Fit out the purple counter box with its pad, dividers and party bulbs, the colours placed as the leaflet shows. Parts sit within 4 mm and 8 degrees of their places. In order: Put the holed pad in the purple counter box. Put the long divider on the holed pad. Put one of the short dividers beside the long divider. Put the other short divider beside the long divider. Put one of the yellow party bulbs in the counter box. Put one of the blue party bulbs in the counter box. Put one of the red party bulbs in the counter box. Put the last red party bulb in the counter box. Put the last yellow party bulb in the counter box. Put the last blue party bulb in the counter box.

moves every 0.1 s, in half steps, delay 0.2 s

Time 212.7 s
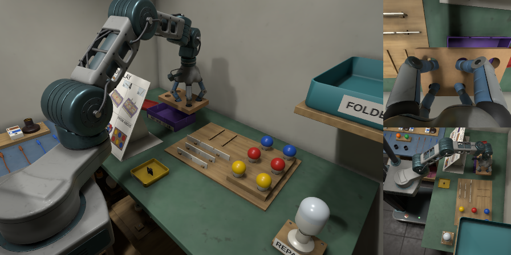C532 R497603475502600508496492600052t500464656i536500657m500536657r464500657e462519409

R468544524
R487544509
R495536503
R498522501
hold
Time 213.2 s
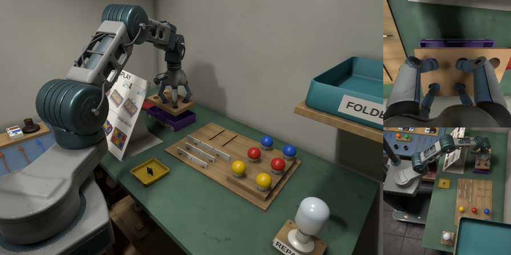C532 R484611484502600510496491599052t500464656i536500657m500536657r464500657e456523415

hold
hold
R502500499
hold
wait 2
R499506498502500499500
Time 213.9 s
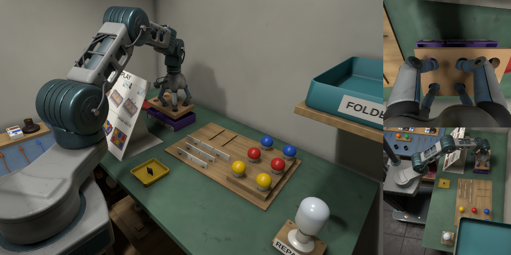C532 R484614484502600510496490599052t500464656i536500657m500536657r464500657e456524416

R501514497
R499516496502502499500
R501514494
R500510493
R501510487
R502514492497500499500
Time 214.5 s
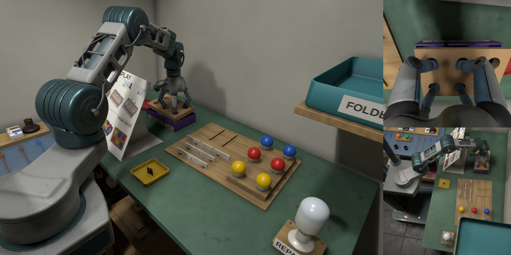C532 R484617483503599511497489599052t500464656i536500657m500536657r464500657e456524415

R501520497496500501500
R501528504492500503500
R501532504489500502500
R501534504489500502500
R499532506491498501500
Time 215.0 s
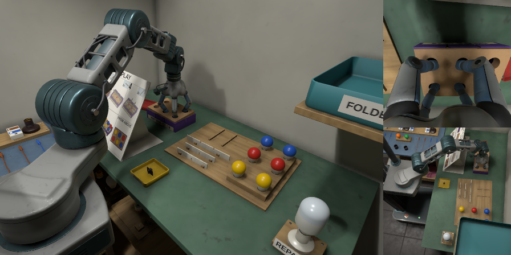C532 R484622482502600508497492600052t500464656i536500657m500536657r464500657e457526417

R499526503
R500518500498500501500
R502510499
hold
hold
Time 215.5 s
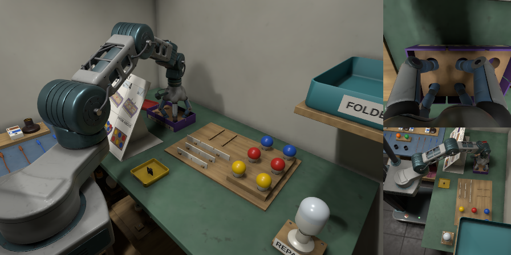C532 R484629483501600501496499600052t500464656i536500657m500536657r464500657e458535421

hold
Rt500506498i489500496m500488496r511500496
Rt500499500i499500500m500499500r499500500
Rt500498500i502500500m500502500r498500500
Rt500496500i504500500m500504500r496500500
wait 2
Ri502500500m500502500r498500500
Rt500499500i502500500m500502500
R500490500t500499501
R500476500t500499501r499500500
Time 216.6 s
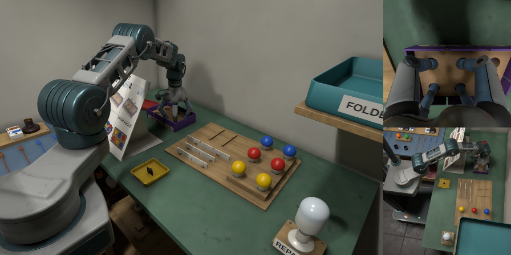C532 R484630483500600501497499600062t500459657i541500657m500541657r459500657e459535421

R500460500m500501500
R500448500t500499500e488482493
R500440500
R497436499
R500440500
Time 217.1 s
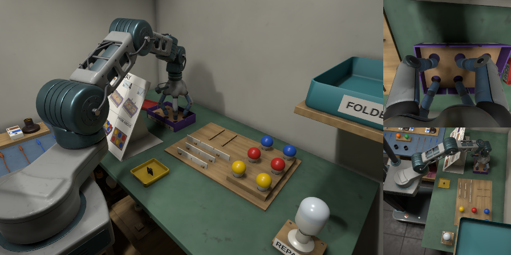C532 R484621483500600502497498600065t500458657i542500657m500542657r458500657e458531420

R502450499
R500466500
hold
hold
hold
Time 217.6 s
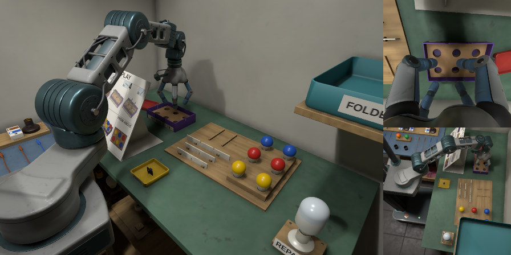C532 R484608483500600502497498600066t500457657i542500657m500542657r458500657e456526417

hold
Ri501500501r499500501
Rt500493502i513500503m500508502r487500503
Rt500476505i539500503m500524505r462500503
Rt500460503i558500494m500538503r442500494
Rt500461498i565500480m500542498r435500480
Rt500473495i540500484m500530495r459500484
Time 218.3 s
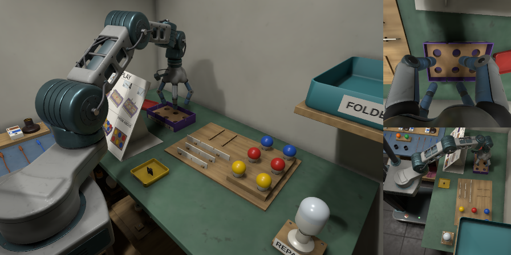C532 R484608483500600501497499600083t500448660i556500661m500551660r444500661e456527417

Ri521500488r478500487
Ri509500493r490500492
Ri508500494r492500493
R501498497t500506500i507500494m500494500r494500495
R507496488505506497500t500512500m500488500
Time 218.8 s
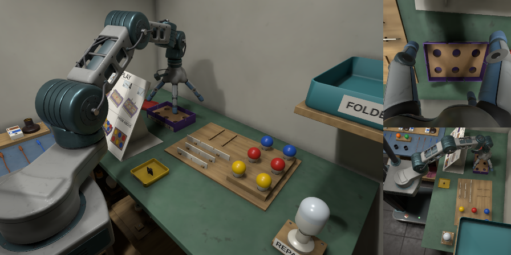C532 R484608483500600501497499600160t500407658i617500644m500592658r382500643e456527417

R515492476511514495500t500512500i502500498m500488500
R528482455516520494500t500511500m500489500
R538476441518522495500t500511500m500489500
R544476432520524494500t500511500m500489500
R541478429523528494500t500511500m500489500
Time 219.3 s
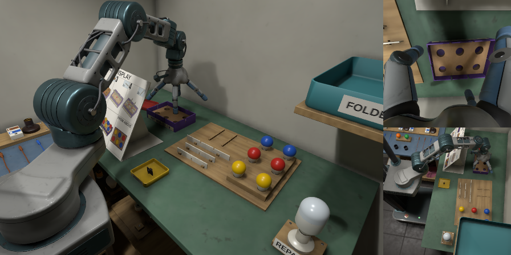C532 R487607478504600508505492600140t500421658i624500638m500580658r376500638e455519412

R541480429523530494500t500511500m500489500
R543484428522530493500t500511500m500489500
R547490423514528496500t500511500m500489500
R548494417506526501500t500511500m500489500
R554502411494526509500t500512500m500488500
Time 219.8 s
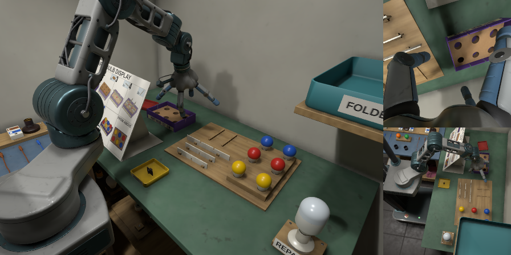C532 R499601461513596526528471592106t500439658i624500638m500563658r376500638e452504393

R554510408483526514500t500512500m500488500
R556520407480524516500t500513500m500488500
R552528412480522516500t500513500m500487500
R540540430480522516500t500513500m500487500
R526550453480522516500t500513500m500487500
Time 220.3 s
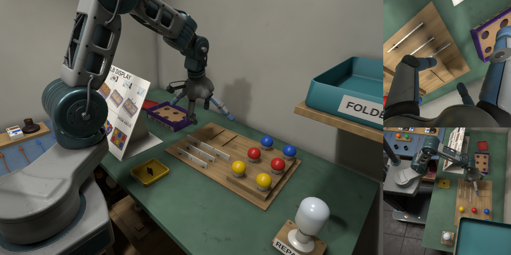C532 R512603438512598517550479584070t500457658i624500638m500547658r376500638e458502385

R512558478485518513500t500513499m500487499
R504560492489514509500t500507499m500487499
R500548500493508504500t500506500m500492500
R498534501t500504498i499500501m500495498r501500501
R500518500t500502500i500500501m500496500r499500500
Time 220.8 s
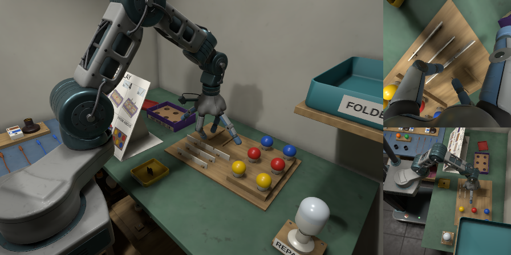C532 R518616426501600501565498576031t500477657i624500638m500527657r376500638e471509389

Rt500504498i499500502m500493497r501500501
Rt500499501i501500500m500498501r499500500
Rt500503499i499500501m500495498r502500501
Rt500498501i501500499m500503501r500500499
Rm500502501
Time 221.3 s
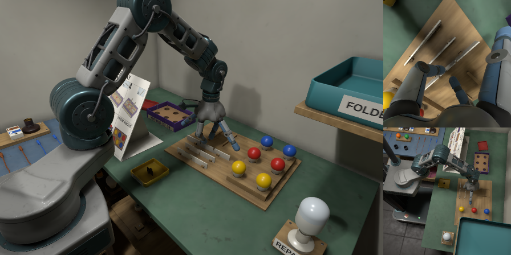C532 R518620426500600500566500575019t500481656i624500639m500519656r376500638e473511391

Rr499500499
Rr501500501
hold
R500508500r500500501
R499526498
R497536499r499500499
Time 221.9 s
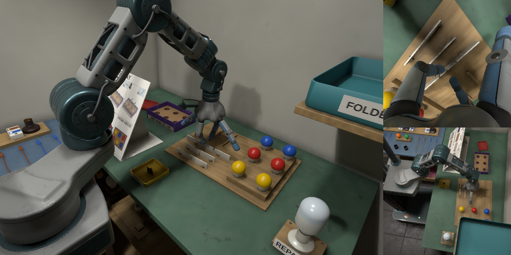C532 R518620426500600500566500575022t500479657i624500638m500521657r377500639e473511391

R500534500
R500522500
R500510500
hold
hold
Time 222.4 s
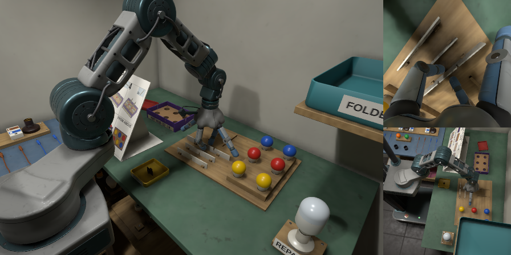C532 R518627426500600500566500575022t500479657i624500638m500521657r376500638e476514393

hold
Rt500504500m500496500
hold
Rt500504500m500496500
Rt500504500m500496500
Rt500504500m500496500
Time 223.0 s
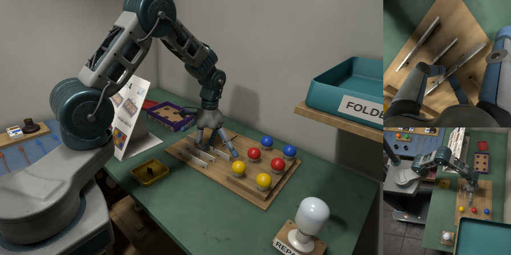C532 R518628426500600500566500575016t500483657i624500638m500518657r376500638e476514393

Rt500504500m500496500
Rt500505500m500495500
Rt500505500m500495500
Rt500505500m500495500
Rt500504500m500495500
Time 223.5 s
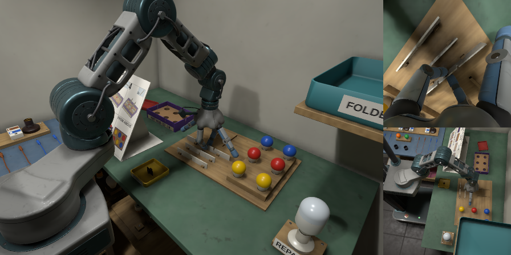C532 R518628426500600500566500575004t500489657i624500638m500512657r376500638e476514393

Rt500502498i499500501m500495497
Rt500506496i497500503m500489493r503500503
Rt500511492i493500506m500483488r507500506
Ri493500506r507500506
R500496500t500511494i493500506m500484490r507500506
R500480500i493500505r507500505e488496496
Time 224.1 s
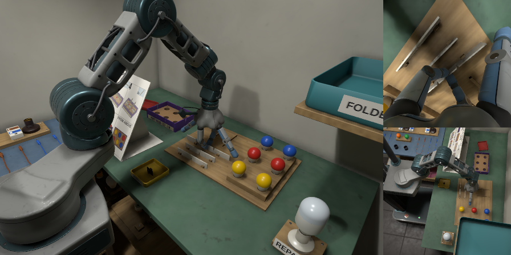C532 R518628426500600500566500575000t500492657i621500641m500509657r378500640e476514393

R500460500i493500505r507500505e483488492
R500438500i493500505r507500505e476478485
R498426504i493500505r507500505
R487420521i493500504r507500505
R473424542498502501500i496500502r505500503
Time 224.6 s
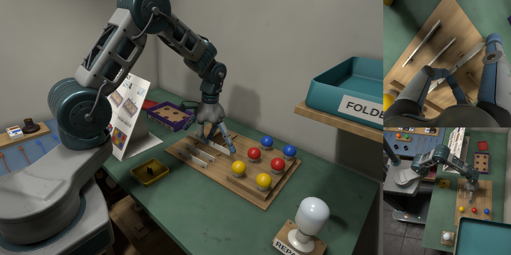C532 R518620426501600500566499575000t500492656i611500649m500509656r389500648e472511391

R458450567i497500502r502500501
R448478583i493500504
R441496592
R440500593
R440500591501502502500
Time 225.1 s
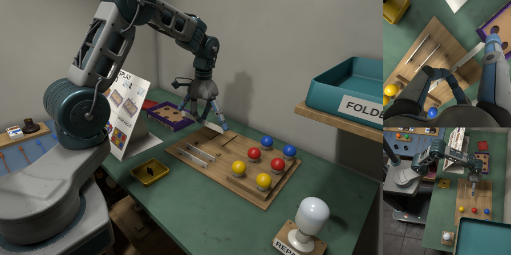C532 R510605439500600500567500574000t500492657i610500649m500509656r389500649e464508393

R443500591
R443502591
R443502591502500499500
R440500591
R442502589
